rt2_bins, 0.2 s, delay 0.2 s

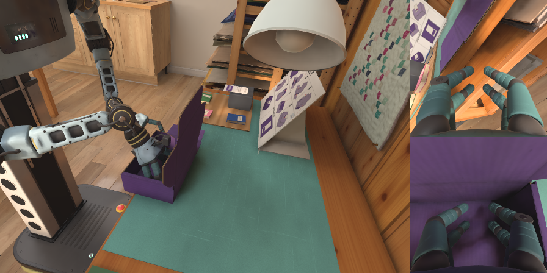R 460 -37 733, 58 -3 -81, -6 -100 0, 33, tips 18 -25 131, 19 24 131, -19 25 131, -19 -25 131. L 324 231 662, 88 1 -47, -36 -62 -70, 15, tips 18 16 131, 19 -16 131, -19 -15 131, -19 15 131. Base. Camera 642 -495 1246, -14 79 -59, 97 22 7

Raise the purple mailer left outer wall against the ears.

0 128 128 128 128 128 128 178 128 128 128 128 128 128 128 128 128 128 128 128 131 128 128 128 129 128 219 128 128 128 128 128 128 128 128 128 128 128 128 128 128 128
